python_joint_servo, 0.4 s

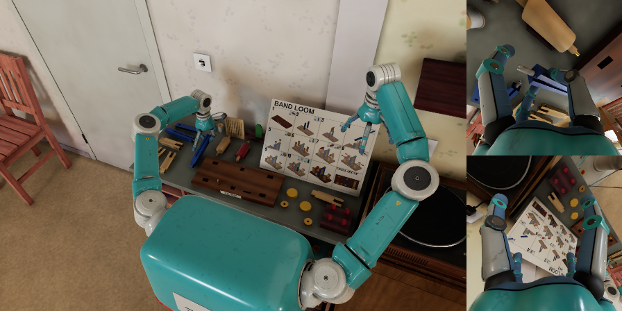R joints 118 53 -74 61 109 -115 -51, 525 -248 361, 0 0 -100, 1 100 0, 126, tips 0 -73 123, 72 0 123, 0 72 123, -72 0 123. L joints 94 61 -97 62 -70 79 -79, 583 404 69, -2 0 -100, -11 -99 0, 21, tips 0 16 125, 62 0 124, 0 -18 123, -98 0 107. Torso joints 326. Base. Camera -344 -277 1125, 60 36 -72, 44 -89 -8
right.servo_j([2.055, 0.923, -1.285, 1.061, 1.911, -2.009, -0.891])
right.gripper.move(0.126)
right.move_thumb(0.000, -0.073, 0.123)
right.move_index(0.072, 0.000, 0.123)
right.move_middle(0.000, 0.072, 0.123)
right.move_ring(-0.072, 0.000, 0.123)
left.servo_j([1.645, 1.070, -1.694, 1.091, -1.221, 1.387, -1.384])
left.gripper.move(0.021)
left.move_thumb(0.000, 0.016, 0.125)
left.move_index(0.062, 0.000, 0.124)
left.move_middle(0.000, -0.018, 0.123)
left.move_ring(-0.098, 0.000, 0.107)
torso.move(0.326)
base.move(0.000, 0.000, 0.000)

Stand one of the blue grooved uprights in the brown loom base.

left.servo_j([1.765, 1.239, -1.722, 1.332, -1.204, 1.439, -1.296])
left.gripper.move(0.006)
left.move_thumb(0.000, 0.014, 0.124)
left.move_index(0.063, 0.000, 0.124)
left.move_middle(0.000, -0.015, 0.122)
left.move_ring(-0.099, 0.000, 0.106)
